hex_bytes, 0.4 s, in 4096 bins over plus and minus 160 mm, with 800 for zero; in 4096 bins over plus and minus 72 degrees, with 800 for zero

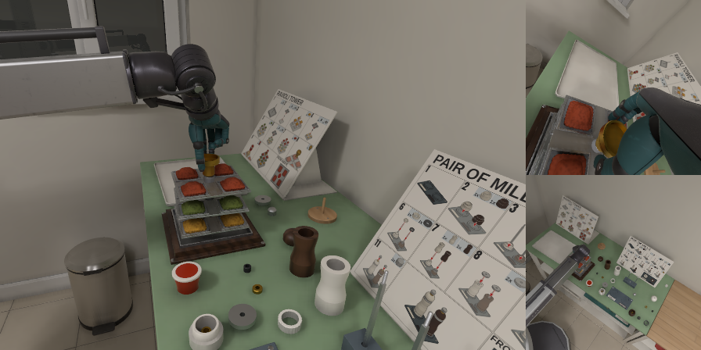R -121 263 683, 4 100 -3, 4 3 100, 52, tips 15 15 122, 23 83 123, 6 81 124, -8 31 79, -18 32 70. Base. Camera 452, 2 40 92, 100 -4 0

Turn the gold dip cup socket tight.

80B7F88138008008007E88028298018007EC800800800800800800800800800800800800800
